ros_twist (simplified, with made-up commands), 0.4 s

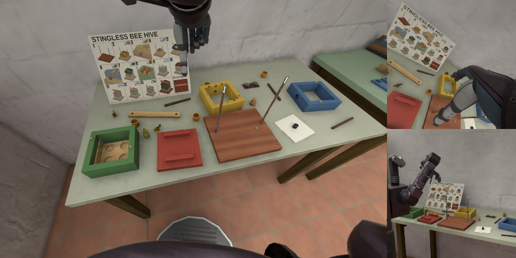R 452 49 347, 0 0 -100, 100 0 0, 81, tips 13 -11 103, 20 89 104, 5 90 105, -8 33 56, -18 33 50. Base. Camera 124 6 520, 60 5 -80, 8 -100 0

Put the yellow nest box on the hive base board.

twist: {linear: {x: 0.000, y: -0.001, z: 0.000}, angular: {x: 0.00, y: 0.00, z: 0.00}}
gripper: {position: 0.081}
thumb: {thumb_x: 0.000, thumb_y: 0.000, thumb_z: 0.000}
index: {index_x: 0.000, index_y: 0.000, index_z: 0.000}
middle: {middle_x: 0.000, middle_y: 0.000, middle_z: 0.000}
ring: {ring_x: 0.000, ring_y: 0.000, ring_z: 0.000}
little: {little_x: 0.000, little_y: 0.000, little_z: 0.000}
cmd_vel: {linear: {x: 0.062, y: -0.224}, angular: {z: 0.353}}
